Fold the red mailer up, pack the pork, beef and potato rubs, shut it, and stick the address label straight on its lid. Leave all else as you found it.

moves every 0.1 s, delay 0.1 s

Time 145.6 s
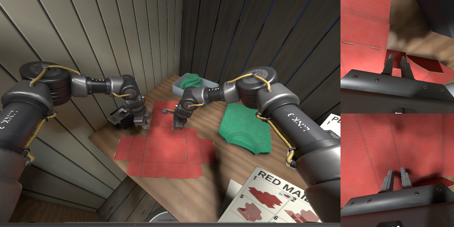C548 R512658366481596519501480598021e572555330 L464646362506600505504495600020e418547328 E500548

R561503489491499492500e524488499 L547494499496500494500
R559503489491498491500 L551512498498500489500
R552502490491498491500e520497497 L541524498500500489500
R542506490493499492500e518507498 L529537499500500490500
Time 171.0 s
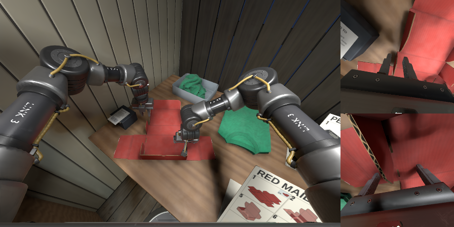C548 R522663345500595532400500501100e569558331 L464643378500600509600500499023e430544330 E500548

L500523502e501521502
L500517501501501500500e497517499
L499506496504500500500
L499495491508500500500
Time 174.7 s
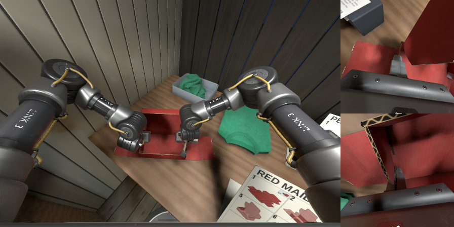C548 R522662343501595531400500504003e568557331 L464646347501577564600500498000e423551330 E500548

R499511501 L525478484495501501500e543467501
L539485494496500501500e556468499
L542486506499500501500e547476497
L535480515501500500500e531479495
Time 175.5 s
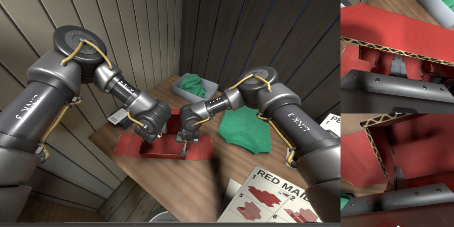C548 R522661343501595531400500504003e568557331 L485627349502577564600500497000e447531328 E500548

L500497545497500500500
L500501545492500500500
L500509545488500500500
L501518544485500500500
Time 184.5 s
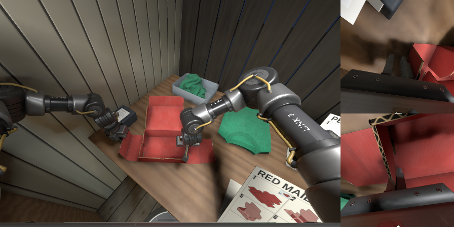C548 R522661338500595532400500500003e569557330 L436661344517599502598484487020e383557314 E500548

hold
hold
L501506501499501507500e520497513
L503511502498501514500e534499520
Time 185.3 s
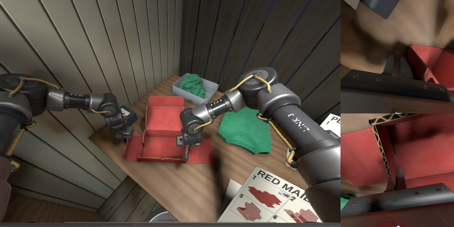C548 R523662338500595532400500500003e569557330 L439664344500600500599500488018e396557321 E500548

L507498501507501499500
L507495501515501497500
L508492501518500495500
L509490500518498494500
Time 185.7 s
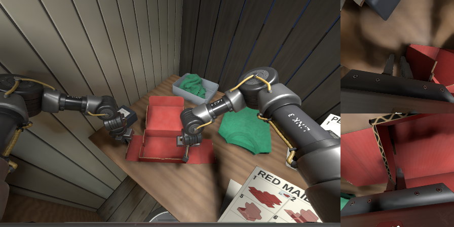C548 R523662338500595532400500500003e569557330 L439662344501599514599501487018e394556320 E500548

L512488500515496491500
L516485499513495486500
L520482499508496482500
L524481499503499480500
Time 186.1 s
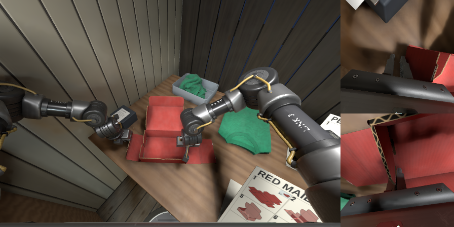C548 R523662338500595532400500500003e570557330 L442657344512595530599488496016e384557314 E500548

L527484500501501480500
L529487499500502481500e482506485
L527487499500502485500
L522486499500502489500
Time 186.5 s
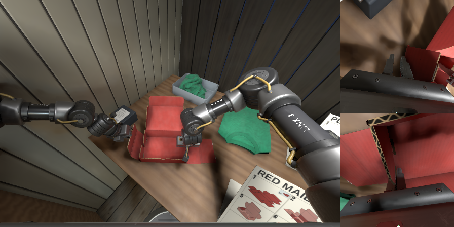C548 R523661338500595532400500500003e569557330 L452648344538588529592461497019e374557306 E500548

L513489500501501494500
hold
hold
hold
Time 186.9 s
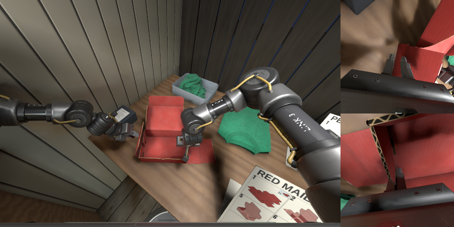C548 R522661338499595532400499500003e570557330 L455645343543586529590456496020e372557305 E500548

L503494501500500500530
L508488500
L519490499
L527497499
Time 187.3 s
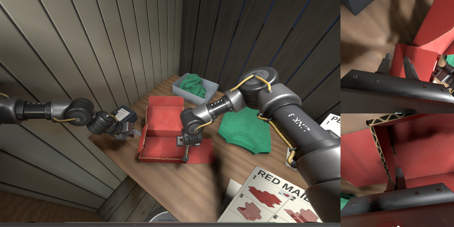C548 R523661338500595532400500500003e569557330 L457642343543585529590456496044e373556306 E500548

L530506502500500504500
L527511504501500508500e541499528
L517513504502499512500e545494527
L507513503504498515500
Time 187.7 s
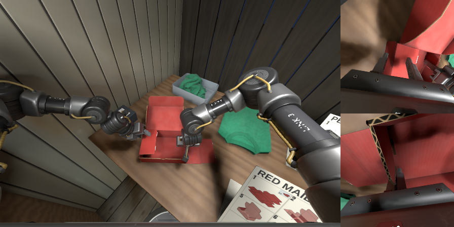C548 R523661338500595532400500500003e569557330 L468644343536588530593463496050e385556315 E500548

L502513502506498517500
L500514502507499518500
L500518503507499518500
L499519505507499517500
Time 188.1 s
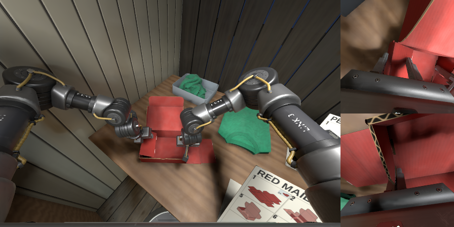C548 R522662338500595531400500500003e569558330 L469650344512591540599488496050e409554326 E500548

L499518505507499512500
L497515504505500506500
L496510503503500503500
L497506502
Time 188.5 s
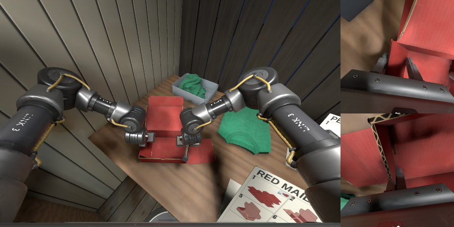C548 R522662338500595531400500500003e568557330 L469655345503588547600499496050e418557329 E500548

hold
hold
L498502501
L495502501500500500460
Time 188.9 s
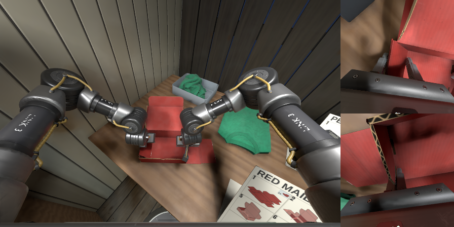C548 R522662338500595531400500500003e569557330 L469655345502588547600500496050e420557329 E500548

L490502501501500500460
L487502502501500501460
L488504502500500501460
L490506502
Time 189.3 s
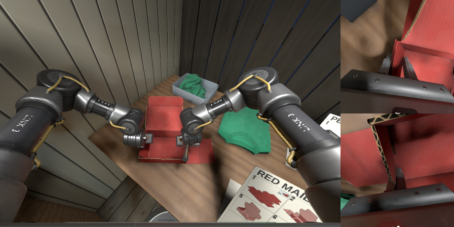C548 R522662338500595531400500500003e569557330 L467656345503587548600499496029e417558328 E500548

L492508502
L493509502500500502500
hold
hold
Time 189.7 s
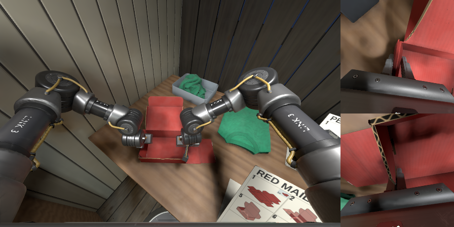C548 R522662339500595531400500500003e569558331 L466656345503587549600499496020e415559328 E500548

hold
hold
hold
L498505502
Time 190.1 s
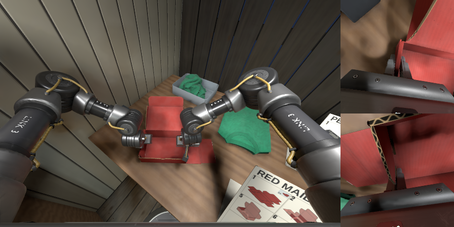C548 R522662338500595531400500500003e569558331 L465657345502587549600499496012e415559328 E500548

hold
hold
hold
L500506502499500500497
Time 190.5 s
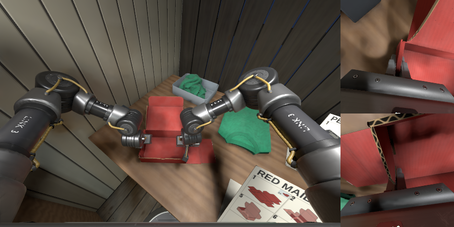C548 R522662338500595531400500500003e569558331 L465657345502587549600500496009e415559328 E500548

L500507502
L500510502
L500514502
L500517502e502508500
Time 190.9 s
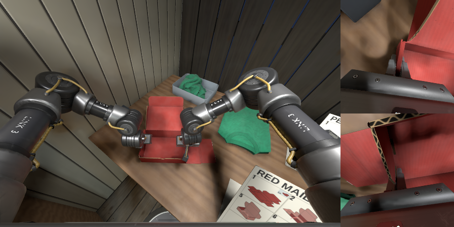C547 R522662339500595531400500500003e569558331 L465657345502587550600500496009e415559328 E500548

L500520502498501501509e503511499
L500522502e500513499
L500522503500500500509
L500522504
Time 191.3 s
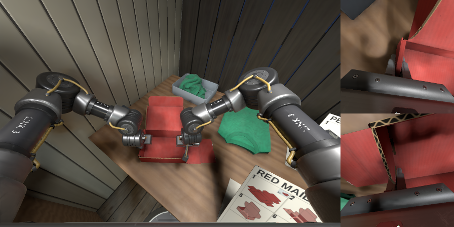C547 R522662339500595531400500500003e569558331 L465659345502589546600500495012e415560328 E500548

L499521505
L500521505
L500522506
hold
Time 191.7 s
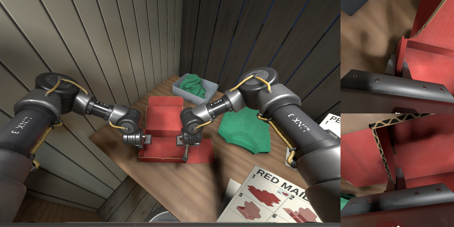C547 R522662339500595531400500500003e569558331 L465660345502591542600500496012e414560328 E500548

hold
hold
L500519507
L500515507
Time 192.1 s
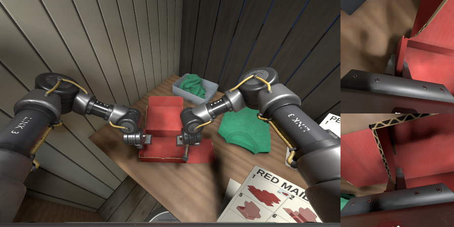C547 R522662339500595531400500500003e569558331 L465661345502591542600500496011e414560328 E500548

L500511507
L500508507
L500505507
hold
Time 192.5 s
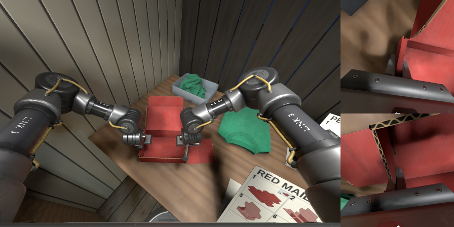C547 R522661339500595531400500500003e569557331 L465660344502590543600500496011e415560328 E500548

L500507506
hold
hold
L501499505505500500490
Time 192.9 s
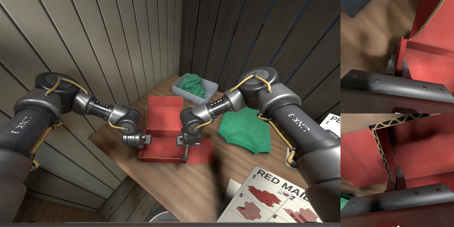C548 R522661339500595531400500500003e569557331 L465659344502589545600500496011e415560328 E500548

L501491504
hold
L502496504
L502499504
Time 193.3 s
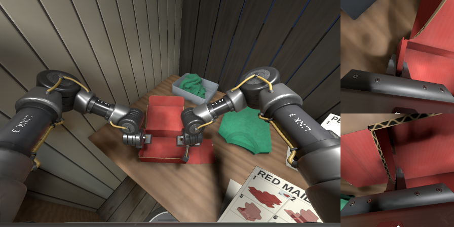C548 R522661338498595531400498500003e570557330 L465658344500589545600502497009e416558328 E500548

hold
hold
hold
L502500503504500498509
L502502503
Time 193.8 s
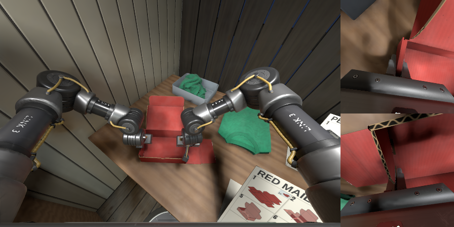C548 R522661338499595531400499500003e570557330 L465658344500589545600501496009e416559328 E500548

L502505503
L502507502503500499509
L502510502
L501513502
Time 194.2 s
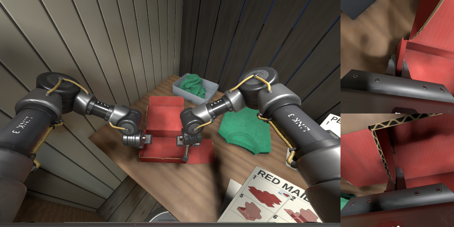C548 R523662338500595531400500500003e569558331 L465659345502588547600500496009e416560328 E500548

L501516502
L501519502
L501520503
L501521503505500500500
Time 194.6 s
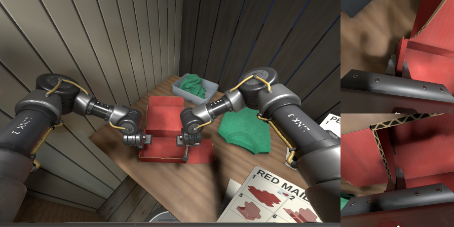C547 R523662339500595531400500500003e569558331 L465660345502590544600500496010e415561328 E500548

L501522504
L502522504
R500502503 L500502503500500500500
L500502504500500500500
